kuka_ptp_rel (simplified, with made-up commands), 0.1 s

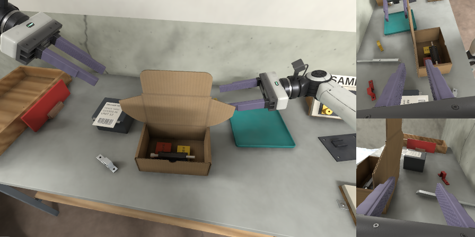R joints 62 33 -63 46 141 -79 -95, 588 -112 972, 0 96 -27, 100 0 0, 82. L joints 81 59 -66 75 -51 89 -70, 514 247 1093, 0 -77 -64, -100 0 0, 40. Torso joints 386. Base. Head 4 48. Camera 148 6 1353, 66 5 -75, 8 -100 0

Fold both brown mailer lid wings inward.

R: PTP_REL {A1 -0.03, A2 0.07, A3 -0.03, A4 0.18, A5 0.03, A6 0.10, A7 0.05}
